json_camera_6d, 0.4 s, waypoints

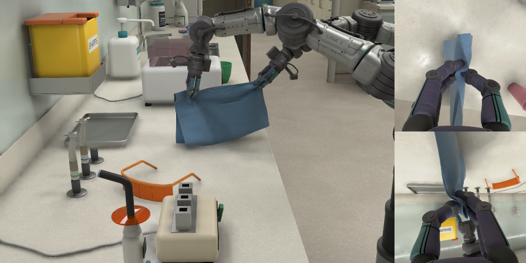R 163 -128 1312, -70 71 4, 27 31 -91, 0, tips 0 -1 94, 8 0 98, -8 0 98. L -19 -96 1272, -18 89 42, -27 -46 85, 0, tips 0 3 95, 8 0 96, -8 0 96. Camera 474, -2 -94 -33
{"right": {"position": [0.163, -0.128, 1.312], "rotation": [0.663, 0.625, 0.412, 0.269, 0.315, -0.910], "gripper": 0.000, "thumb": [0.000, -0.001, 0.094], "index": [0.008, 0.000, 0.098], "middle": [-0.008, 0.000, 0.098]}, "left": {"position": [-0.019, -0.096, 1.272], "rotation": [-0.946, -0.044, -0.322, -0.268, -0.456, 0.849], "gripper": 0.000, "thumb": [0.000, 0.003, 0.095], "index": [0.008, 0.000, 0.096], "middle": [-0.008, 0.000, 0.096]}}

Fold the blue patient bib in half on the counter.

{"right": {"position": [0.164, -0.105, 1.321], "rotation": [0.663, 0.625, 0.412, 0.268, 0.316, -0.910], "gripper": 0.000, "thumb": [0.000, 0.026, 0.068], "index": [0.008, -0.028, 0.074], "middle": [-0.008, -0.027, 0.074]}, "left": {"position": [-0.019, -0.075, 1.281], "rotation": [-0.949, -0.039, -0.314, -0.268, -0.427, 0.863], "gripper": 0.000, "thumb": [0.000, -0.024, 0.070], "index": [0.008, 0.024, 0.077], "middle": [-0.008, 0.024, 0.077]}}
